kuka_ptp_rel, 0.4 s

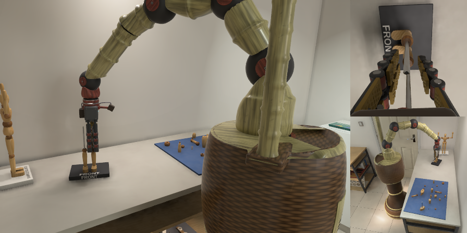R joints -6 34 47 54 0 44 -42, 711 70 945, 1 -1 -100, 75 -67 1, 32. Torso joints 377. Base. Camera -144 776 1341, 52 -82 -24, -84 -54 3

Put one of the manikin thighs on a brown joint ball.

PTP_REL {A1 1.26, A2 -4.15, A3 1.53, A4 3.43, A5 0.04, A6 -0.87, A7 -1.28}
